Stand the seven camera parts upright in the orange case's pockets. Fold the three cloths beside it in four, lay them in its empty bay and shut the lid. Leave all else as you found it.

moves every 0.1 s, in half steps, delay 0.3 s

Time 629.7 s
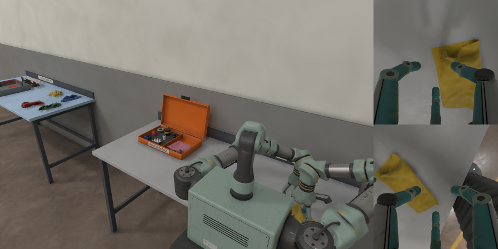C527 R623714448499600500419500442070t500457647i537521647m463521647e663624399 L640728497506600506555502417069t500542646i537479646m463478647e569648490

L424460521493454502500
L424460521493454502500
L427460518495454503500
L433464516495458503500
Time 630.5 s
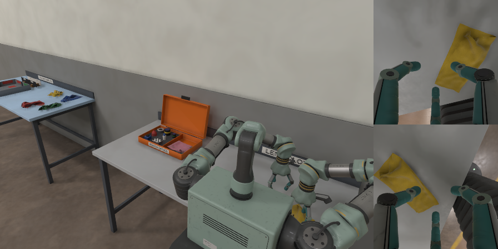C527 R623714448499600500419500442070t500457647i537521647m463521647e663624399 L617716503501600502590500456069t500542646i537479646m463478647e548634506

hold
hold
hold
R503502505501502498500t500504500i496498500m504498500
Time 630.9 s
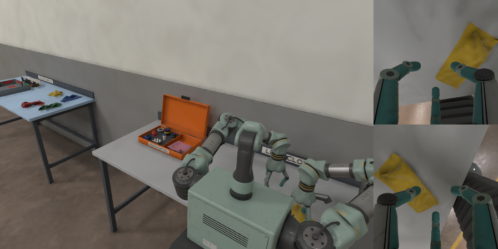C527 R623714448499600500419500442070t500457647i537521647m463521647e663624399 L612714505500600500594500465069t500542646i537479646m463478647e545632507

R512506514501504498500t500512500i490494500m510494500
R528518532500510500500m510494500
R543528552500516500500t500505499i494497499m506497499
R561540571500524500500t500502500i498499500m502499500e495536535
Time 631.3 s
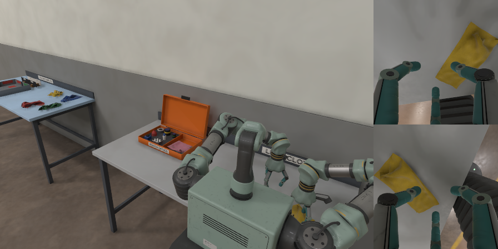C527 R624714449500600501418500443062t500462647i534519647m466520647e663625399 L612714505500600500594500465069t500542646i537479646m463478647e545632507

R574548587500528500500t500504499i495497499m505497499
R582554596500530500500t500510497i488493496m511493496
R585556599501532498500t500501500i498499500m502499500
R585556599501532498500t500497501i503502501m498502501
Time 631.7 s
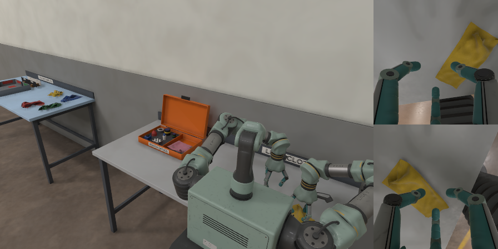C527 R632720459499600500413500451047t500469646i527516646m472516646e663630404 L612714505500600500594500465069t500542646i537479646m463478647e545633507

R582556596501532498500
R572550583501528498500m497502501
R559546570501524498500
R543542549501516498500
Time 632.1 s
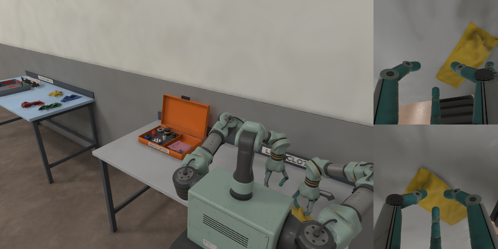C527 R644728473499600500406499465042t500471646i525514646m476514646e661637410 L612714505500600500594500465069t500542646i537479646m463478647e545632507

R528540532
R515540517
R505538509
R502532504
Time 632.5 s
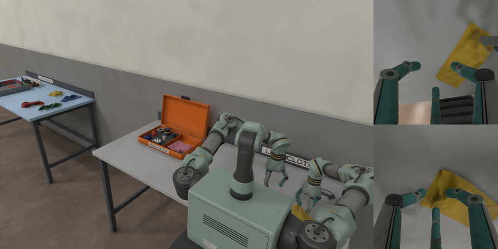C527 R653736484499600500403499477045t500469646i527515646m474515646e658646419 L612714505500600500594500465069t500542646i537479646m463478647e545632507

R500526500
R498522499
R498518499
hold
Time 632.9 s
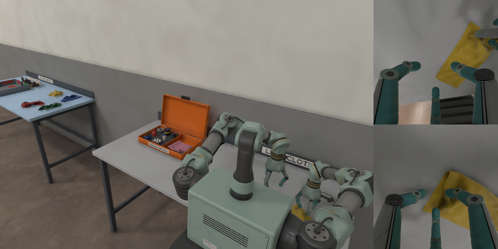C527 R655742486500600500403500478045t500469646i527515646m474515646e656653421 L612714505500600500594500465069t500542646i537479646m463478647e545632507

hold
hold
hold
R498498499500502500500t500498500i502501500m497501500
